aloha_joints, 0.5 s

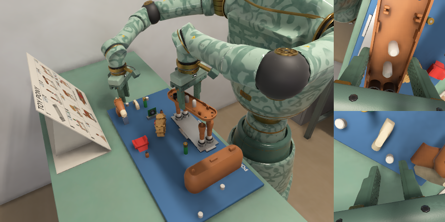R joints 87 47 -88 87 -129 99 -125, 545 -290 60, 0 0 -100, 71 70 0, 29. L joints 108 14 -96 106 128 -101 44, 409 3 165, 0 0 -100, 98 20 0, 57. Torso joints 283. Base. Camera 740 539 657, -32 -70 -64, -87 48 -8
[1.881, 0.248, -1.682, 1.857, 2.227, -1.756, 0.771, 0.52, 1.518, 0.824, -1.537, 1.516, -2.245, 1.727, -2.177, 0.26, 0.283, 0.000, 0.000, 0.000]

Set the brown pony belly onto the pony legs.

[1.830, 0.209, -1.668, 1.882, 2.185, -1.771, 0.639, 0.43, 1.518, 0.824, -1.536, 1.517, -2.245, 1.726, -2.177, 0.26, 0.283, 0.000, 0.000, 0.000]
